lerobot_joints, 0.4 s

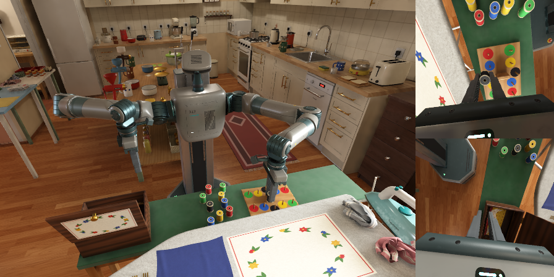R joints 143 63 -121 119 -63 94 -40, 454 -367 1036, 0 1 -100, 100 1 0, 20. L joints 96 31 -88 91 95 -95 -38, 650 152 901, 0 0 -100, -99 15 0, 27. Torso joints 574. Base. Camera 1237 -273 1633, -81 22 -54, 28 96 -3
{"right_j1.pos": 142.7, "right_j2.pos": 63.3, "right_j3.pos": -120.8, "right_j4.pos": 119.1, "right_j5.pos": -62.6, "right_j6.pos": 94.3, "right_j7.pos": -40.0, "right_grip.pos": 15, "left_j1.pos": 96.2, "left_j2.pos": 30.5, "left_j3.pos": -88.3, "left_j4.pos": 90.9, "left_j5.pos": 95.2, "left_j6.pos": -94.6, "left_j7.pos": -38.2, "left_grip.pos": 21, "t1.pos": 573.6, "forward.pos": 0.0, "left.pos": 0.0, "turn_left.pos": 0.0}

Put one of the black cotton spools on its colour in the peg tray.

{"right_j1.pos": 142.7, "right_j2.pos": 63.3, "right_j3.pos": -120.9, "right_j4.pos": 119.1, "right_j5.pos": -62.6, "right_j6.pos": 94.3, "right_j7.pos": -40.0, "right_grip.pos": 15, "left_j1.pos": 94.8, "left_j2.pos": 34.2, "left_j3.pos": -88.6, "left_j4.pos": 92.6, "left_j5.pos": 94.0, "left_j6.pos": -94.1, "left_j7.pos": -39.1, "left_grip.pos": 18, "t1.pos": 573.6, "forward.pos": 0.0, "left.pos": 0.0, "turn_left.pos": 0.0}
